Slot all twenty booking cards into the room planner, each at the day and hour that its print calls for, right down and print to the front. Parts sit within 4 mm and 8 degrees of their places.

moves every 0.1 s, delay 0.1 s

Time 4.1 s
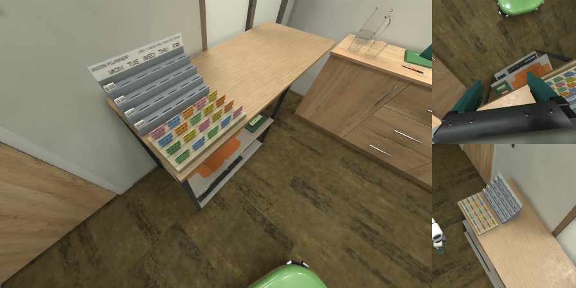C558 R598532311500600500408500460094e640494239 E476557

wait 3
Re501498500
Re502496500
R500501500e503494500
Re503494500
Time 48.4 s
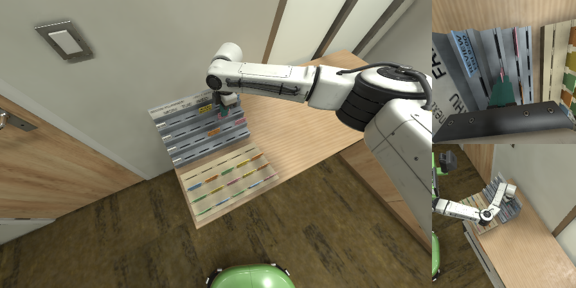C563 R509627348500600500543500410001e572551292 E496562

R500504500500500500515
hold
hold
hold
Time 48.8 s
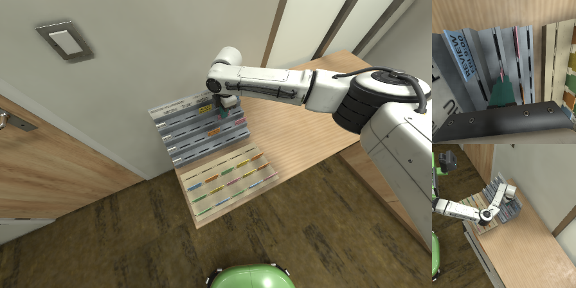C563 R509628348500600500543499410004e572552293 E496562

hold
hold
hold
hold
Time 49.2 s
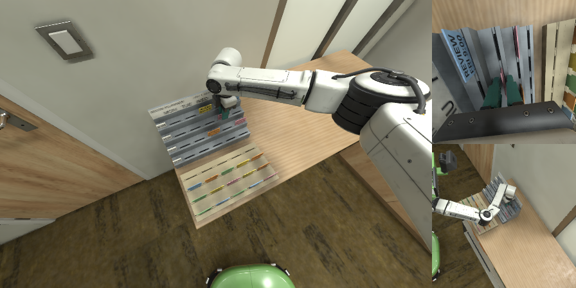C563 R509628348500600500543500410016e572552292 E496562

hold
hold
R500486500
R502472498
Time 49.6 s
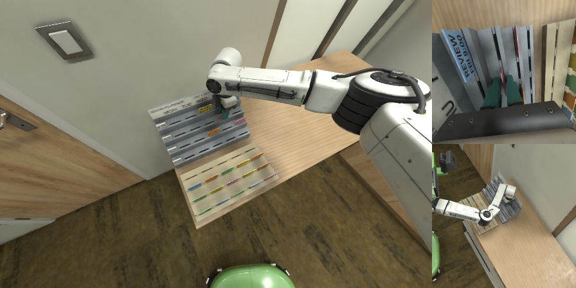C563 R509628348500600499543499410016e572552292 E496562

R509465491e519479500
R517468481
R525482471
R530498464
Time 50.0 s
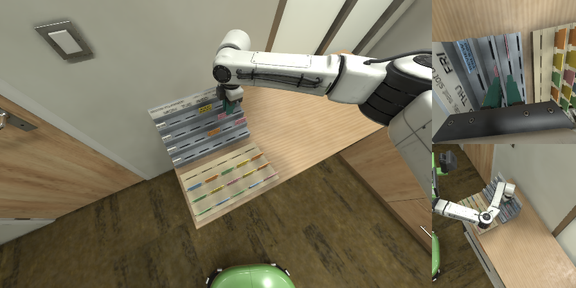C563 R515614341500600500543500410016e584544290 E496562

R532512462
R532517463e539509477
R531522464e536510476
R530523465e534511474
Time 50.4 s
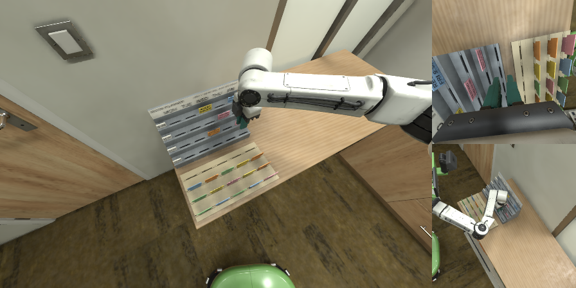C563 R527619327500600500543500410016e597547283 E496562

R529525465
R528526467
R525527470
R522525474
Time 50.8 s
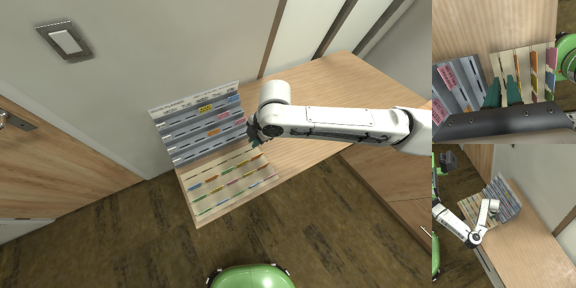C563 R540632311500600500543500410016e612555269 E496562

R514519483
R507513492
R502507497
R501502499
